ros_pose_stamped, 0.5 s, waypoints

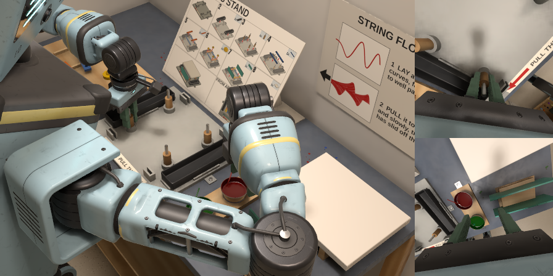R 394 -317 147, 0 0 -100, -33 -94 0, 62. L 408 96 43, 0 0 -100, -98 -21 0, 19. Base. Camera -193 -803 995, 51 51 -69, 71 -71 -1
right_pose: {position: {x: 0.3935, y: -0.3173, z: 0.1470}, orientation: {x: -0.986, y: 0.168, z: -0.001, w: 0.001}}
right_gripper: {position: 0.0622}
left_pose: {position: {x: 0.4077, y: 0.0959, z: 0.0425}, orientation: {x: -0.778, y: 0.628, z: 0.003, w: 0.000}}
left_gripper: {position: 0.0186}
base: {forward: 0.0000, left: 0.0000, turn_left: 0.000}

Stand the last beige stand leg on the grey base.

right_pose: {position: {x: 0.3936, y: -0.3170, z: 0.1471}, orientation: {x: -0.986, y: 0.168, z: -0.001, w: 0.000}}
left_pose: {position: {x: 0.4077, y: 0.0972, z: 0.0423}, orientation: {x: -0.781, y: 0.624, z: 0.000, w: 0.005}}
left_gripper: {position: 0.0330}
base: {forward: 0.0001, left: 0.0001, turn_left: 0.000}
